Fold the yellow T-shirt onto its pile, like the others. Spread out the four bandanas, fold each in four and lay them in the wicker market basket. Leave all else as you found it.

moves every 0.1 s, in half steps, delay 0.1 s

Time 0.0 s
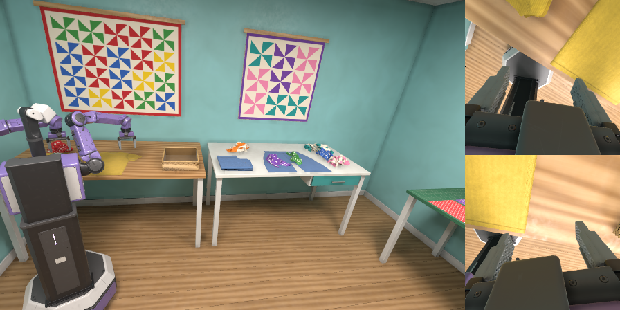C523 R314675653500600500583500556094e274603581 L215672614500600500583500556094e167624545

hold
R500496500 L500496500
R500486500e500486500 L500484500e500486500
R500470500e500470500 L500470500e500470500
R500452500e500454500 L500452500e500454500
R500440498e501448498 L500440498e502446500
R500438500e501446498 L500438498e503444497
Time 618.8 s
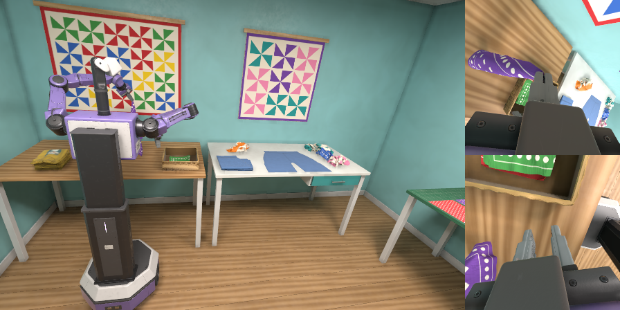C523 R368670665504599515552511415027e437584626 L310591701522576561571445543001e240558607

hold
hold
L499508496
L497518495498498499500
L493534489497496497500
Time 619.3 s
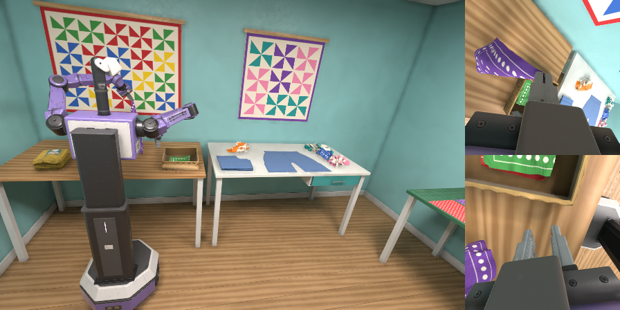C523 R368670665504599515552511415027e437584626 L310592701522576561571445543001e239558607

L490544484495494495500
L485556475493492496500
L481564468491490496500
L475566459491490496500
L472564454492490494500
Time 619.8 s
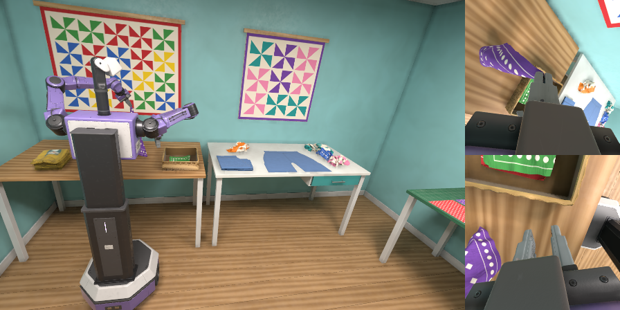C523 R368670665504599514552511415027e437584626 L307603696521578558567445550001e235560606

L469558452492492494500
L469558450493492496500
L471558452493494498500
L471560452493494498500
L472562454493496498500
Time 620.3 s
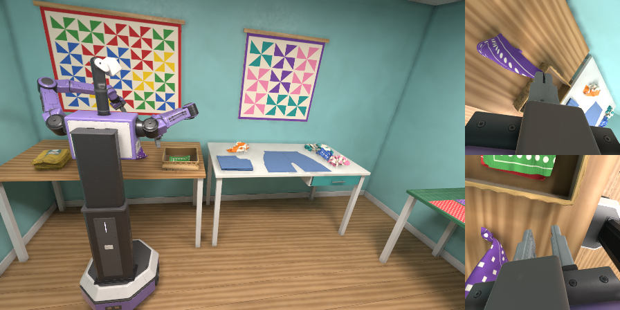C523 R368670665504599514552511415027e437584626 L301616686521581555562445557001e226562602

L474562453493496498500
L474562453493496498500
L474562453493496498500
L472562454493496498500
L472562454493494498500
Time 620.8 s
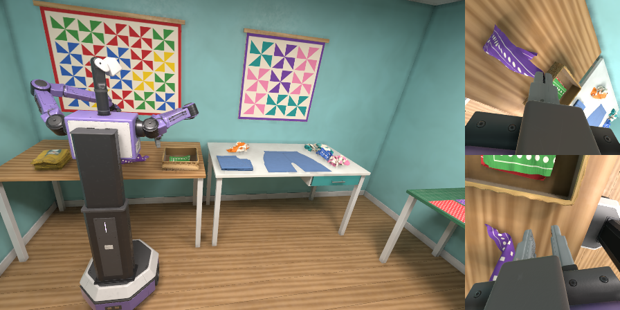C523 R368670665504599514552511415027e437584626 L294631674521583552558447562001e217566597

L474562453493494498500
L474564453493496498500
L474564453495496497500
L474564453495496497500
L474562453493494498500
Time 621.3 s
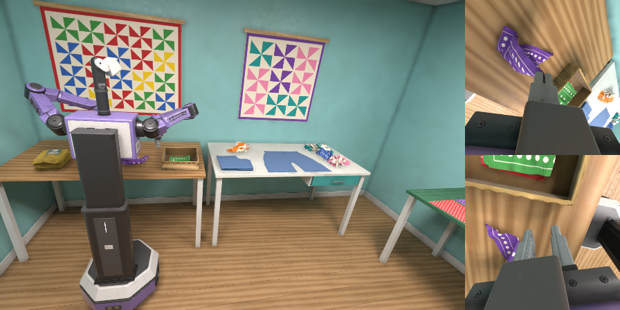C523 R368670665504599514552511415027e437584626 L289644665520585549555449565001e212570594

L474562455493496498500
L474562455493496498500
L474562453493498498500
L473562451493498498500
L473562451493500498500
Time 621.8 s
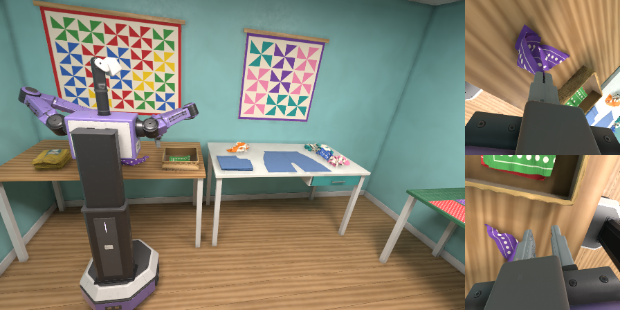C523 R368670665503599514552511415027e437584626 L283658655521587546553451569001e206576590

L476562453493500498500
L476562453493500498500
L476562453493500498500
L474562453493500498500
L474562453493500498500
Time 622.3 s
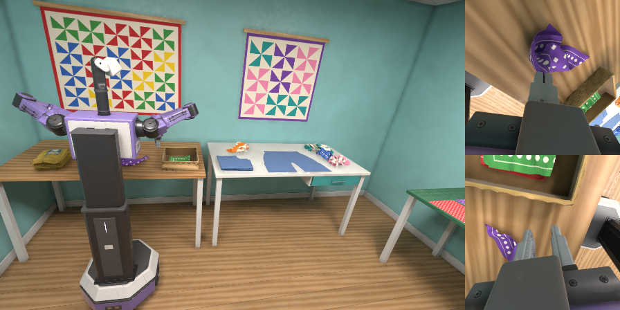C523 R368670665503599514552511415027e437584626 L277672645523588541552453572001e201584585

L475562451493498498500
L476562453493498498500
L476562454493500498500
L478556460
L481548466496500501500
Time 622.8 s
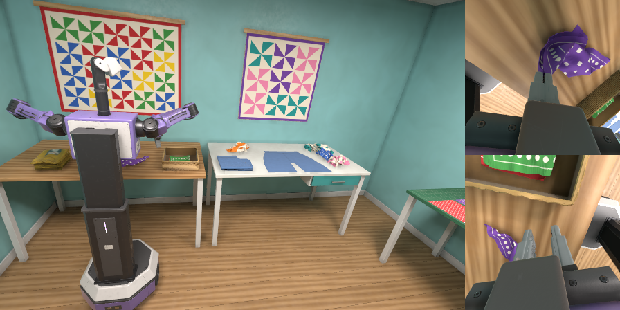C523 R368670665504599514552511415027e437584626 L271687634525590537551456574001e196593577

L487536474
L491528480497498503500
L493516489
L497508495
L500502500500500500500
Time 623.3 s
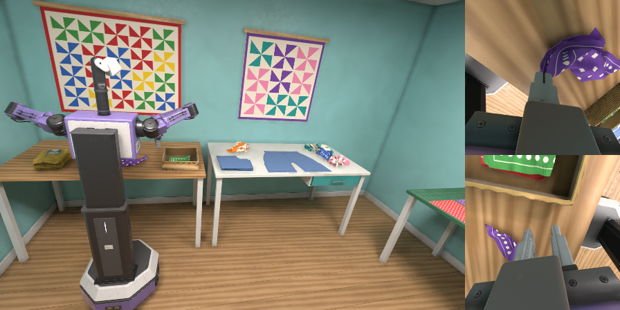C523 R368670665504599515552511415027e437584626 L269692630523591536551458575001e195596576

L500500500
hold
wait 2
R500500500500496500500 L504490507500496498500
R498500500500494500500 L508478515499492496500
R498500500500490500500 L515462527499488494500
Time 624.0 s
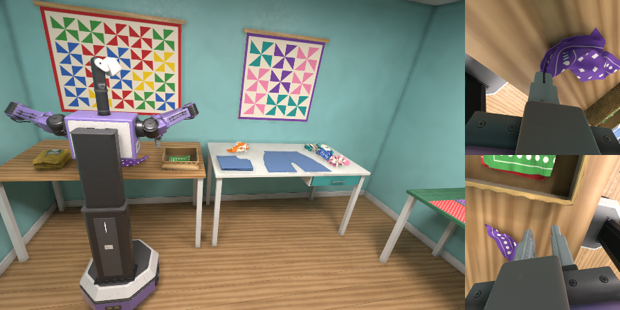C523 R368670665503599515553511416027e437584626 L269692630523590536550457575001e195596576

R498502500501488498500 L521450534500482492500e507488513
R498502500501484498500 L526432547500476492500e509478520
R499502502501482498500 L530422554499472488500
R497502503500480500500 L534414560499468488500
R497504503500478500500 L534412560500468485500
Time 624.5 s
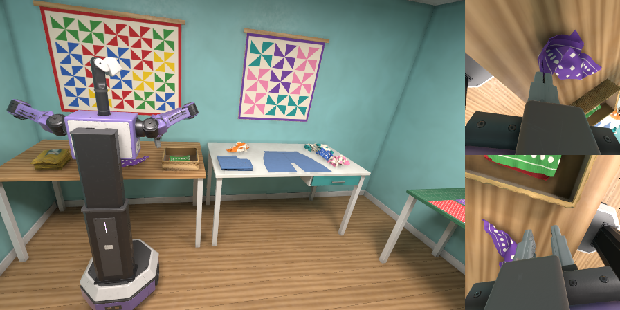C523 R368671666503599516562510422027e437583627 L274678639523589539534455583001e197590581

R496504501502478500500 L534412560500466485500
R496502501501478498500 L534412560500466485500
R496502501501476498500 L534412561498464486500
R497502503501476498500 L534412560498464484500
R499502502501478498500 L533416558498462482500
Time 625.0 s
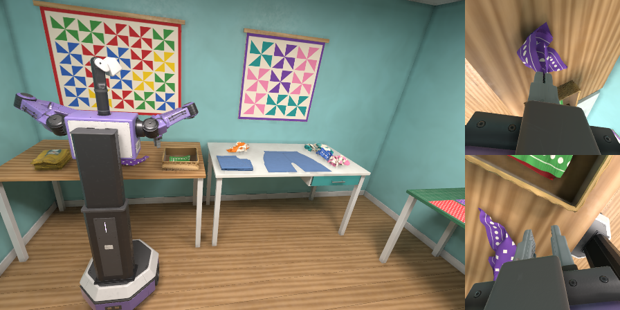C523 R367671666502599517573510432027e437583627 L281661651522587544510453588001e202583587

R499502502501480498500 L533420556497462478500
R497502503501480498500 L530422552496460476500
R497502503501480498500 L528424553496460476500
R497500503501482498500 L527426551496460476500
R497500503503482497500 L529426550496462476500
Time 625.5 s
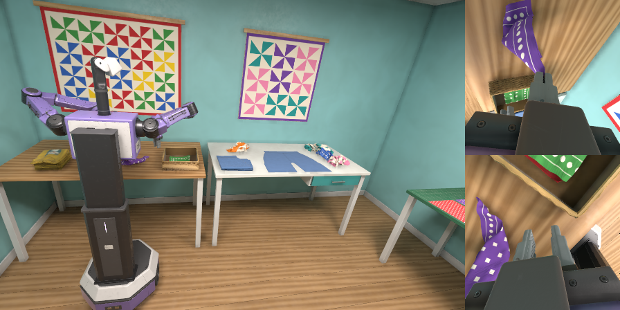C523 R366672667501598518584509447027e436583627 L289641665522585548473458587001e209576594

R497502503504482499500 L529428548496462476500
R497502503501482498500 L527428549494462477500
R499502502501482498500 L526432547494462477500
R499502502501482498500 L526434545496462476500
R497502503501482498500 L523438544496460476500
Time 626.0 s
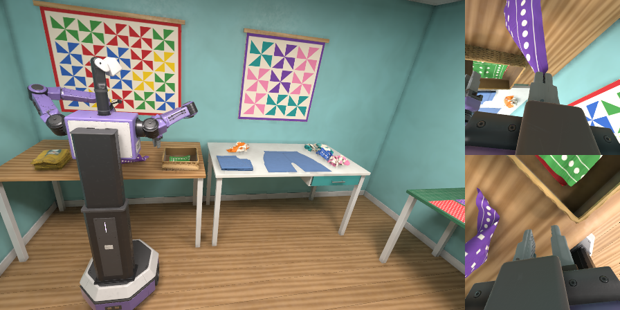C523 R366672668500598520591508459027e435582627 L295626675522583550442470576001e215571599

R497500503501482498500 L523438542496460476500
R497500505503482497500 L522442540494460475500
R499502504503482497500 L520446536494462475500
R499502502501482498500 L519452534494462477500
R499502502502482500500 L516456531496462476500
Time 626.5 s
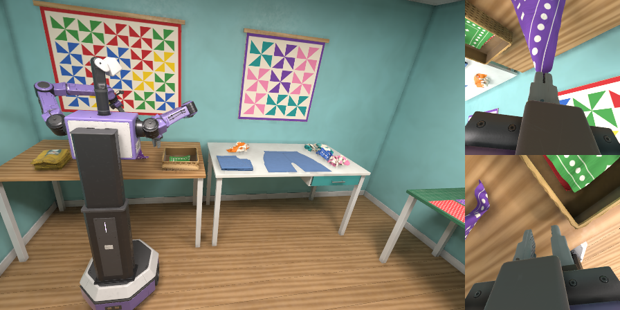C523 R365673668499598521596507472027e435581628 L300613684522582553418486555001e222568604

R497502503502482500500 L518458529496462474500
R497502503502482500500 L515460527495462472500
R497502503502484500500 L515462527493464473500
R497502503502484500500 L515462525493464473500
R499500502502484500500 L515464525493464473500
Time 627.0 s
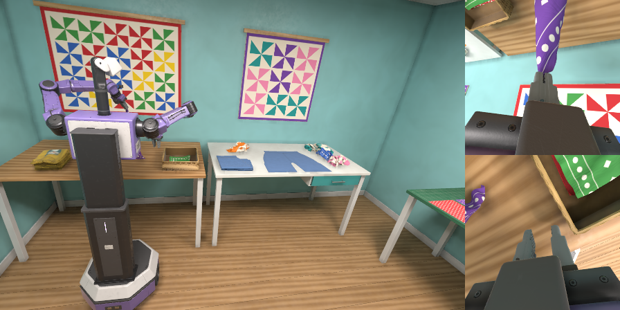C523 R364673669497597522599507485027e435581628 L303604691522580556405506530001e228566607

R499500502502482500500 L514466523493464473500
R499500502502482501500 L514466523493464473500
R497502503502482501500 L514468521493464473500
R497502503502482501500 L514470521493464473500
R497502503502484500500 L513472519493464473500
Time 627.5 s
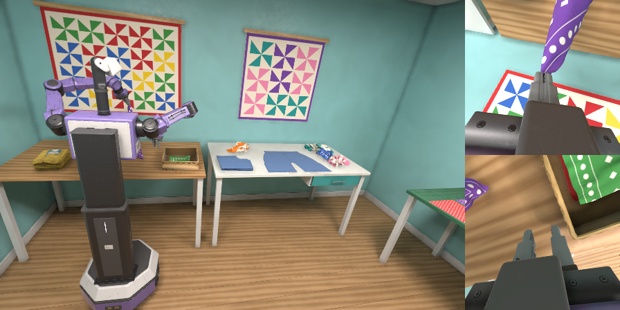C523 R364673670494597523600507497027e436582627 L306597695523579557403525504001e232565609

R499502502502484500500 L511474518493464473500
R499502502502484500500 L510474516493464473500
R499502502502482500500 L508478516495462472500
R499500502502482500500 L508480515495464472500
R499500502502484500500 L507484511494468475500
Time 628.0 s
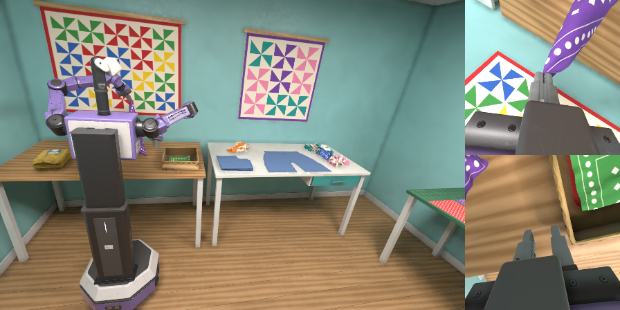C523 R364674670491597524599507511027e436582626 L309592699523577559413544477001e236564611

R497500503502488500500 L504488509495472479500
R498500500502490500500 L503492505496478484500
R498500500 L501496504497484488500
R500500500500496502500
L500498500
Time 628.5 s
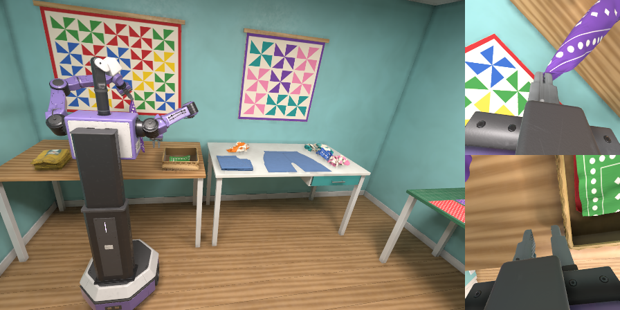C523 R363674671489596524598506520027e437582626 L310589702522576561427555458001e238564611

hold
hold
hold
hold
hold
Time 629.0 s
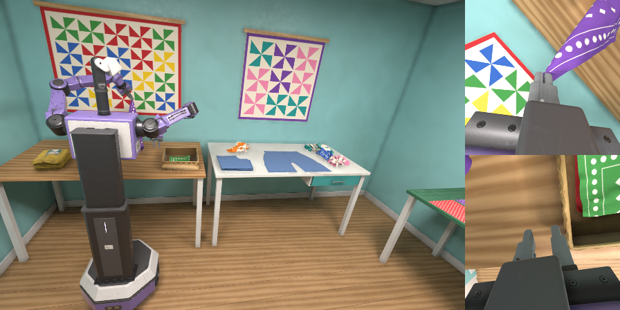C523 R363674671488596524598507521027e437582626 L310589702523576561429555457001e238564611

hold
hold
hold
hold
hold
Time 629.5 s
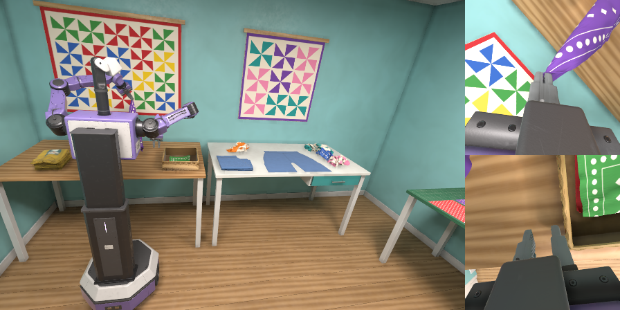C523 R363674671488596524598507521027e437582626 L310589702523576561428555457001e238564611

hold
hold
hold
hold
hold
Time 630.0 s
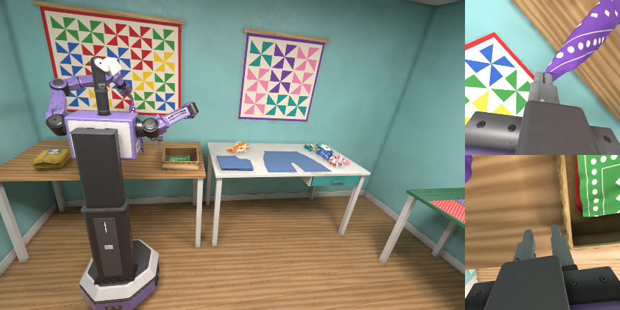C523 R363674671488596524598507521027e437582626 L310589702523576561428555457001e238564611

hold
hold
hold
hold
hold
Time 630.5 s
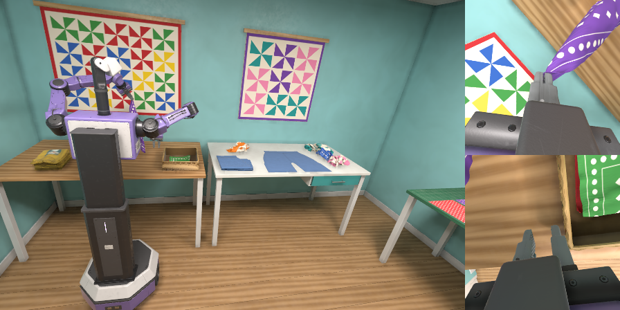C523 R363674671488596524598507521027e437582626 L310589702523576561428555457001e238564611

hold
hold
hold
hold
hold
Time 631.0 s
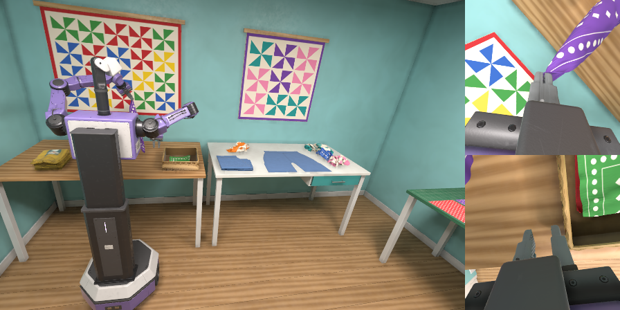C523 R363674671488596524598507521027e437582626 L310589702523576561428555457001e238564611

hold
hold
hold
hold
hold
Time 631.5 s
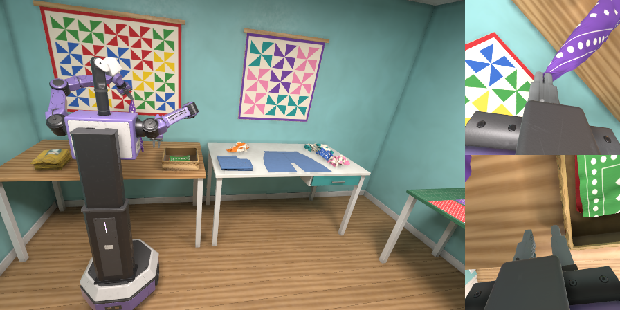C523 R363674671488596524598507521027e437582626 L310589702523576561428555457001e238564611

hold
hold
hold
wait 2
R500500500500502500500 L502500493500496500500
R502500501500504500500 L506500484500492498500
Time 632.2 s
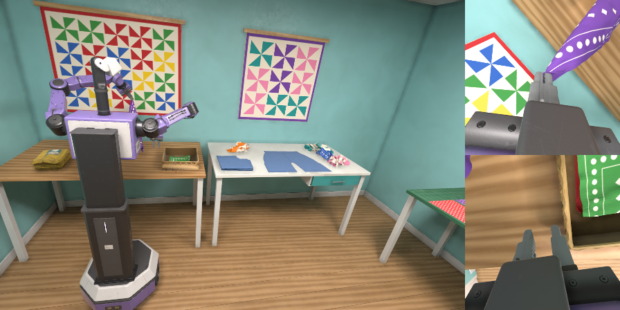C523 R363674671488596524598507521027e437582626 L310589701522576561429555457001e238564611

R505498503500506498500 L510500473500486498500
R507498504500508498500 L513502464500482498500
R508496506498512500500 L517502452500476498500
R510496508498514500500 L521502443500472498500
R512496507498516500500 L522502439500470498500
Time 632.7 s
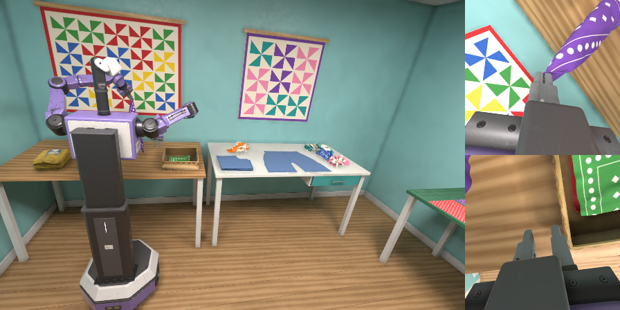C523 R365674672490597524599507514027e437582626 L313589693514576563437556447001e239559608

R512496507498516500500 L524502438500470498500
R510496508498516500500 L524504438497468497500
R510496508498516500500 L523504436497468497500
R511496510498516499500e504504499 L523504436497468497500
R511496510498516499500 L523502436500470498500
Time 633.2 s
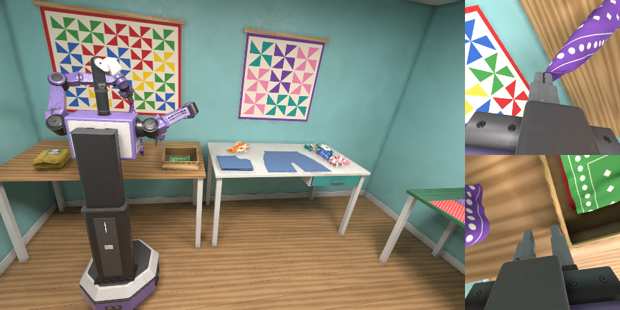C523 R367673674492597523600507502027e437582626 L318590681502576565451557434001e243554604

R510498508500516500500 L523502436500470498500
R512498507500516500500 L523502436499470496500
R512498507498516500500 L523504434497468497500
R510496508498516499500 L523504434497468497500
R510496508498516500500 L523504436497468497500
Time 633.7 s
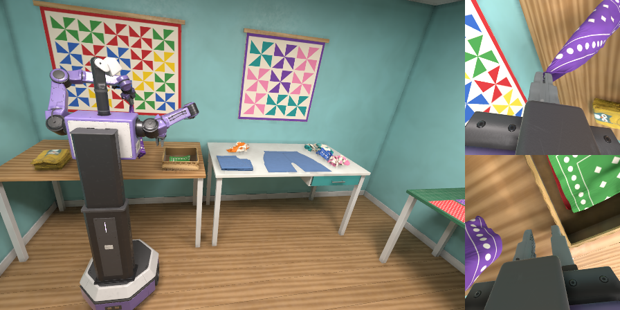C523 R369672676495597523599507490027e438583625 L323591666489577563469557424001e250548600

R510496508498516500500 L522504439498470499500
R510496508498514500500 L521502443498474499500
R508498506500512500500 L518502450500478498500
R505498505500508500500 L513502462500482498500
R503498503500506500500 L508502473500486498500
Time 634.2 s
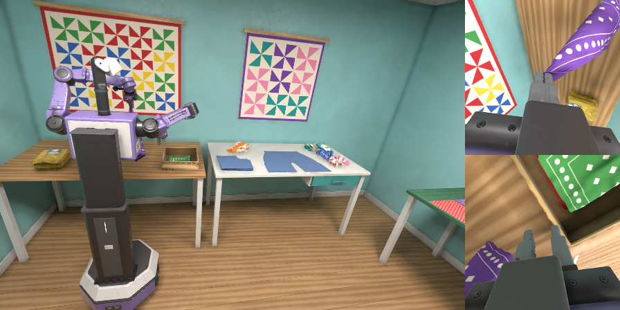C523 R372672677498597522598507479027e438583625 L327591654477578559486557419001e259544596

R502498501 L504500484
hold
hold
R500500500
hold
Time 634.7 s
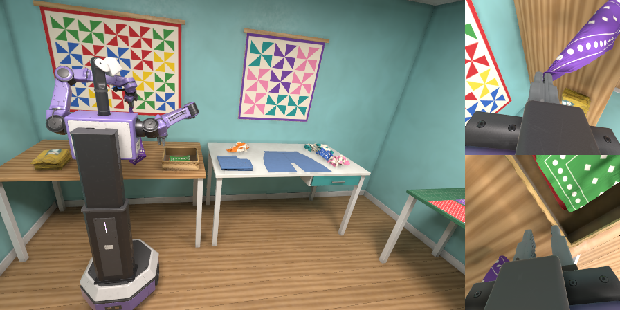C523 R372672677498598522597507477027e438583625 L328592651475578557490557418001e262543595

hold
hold
hold
hold
hold
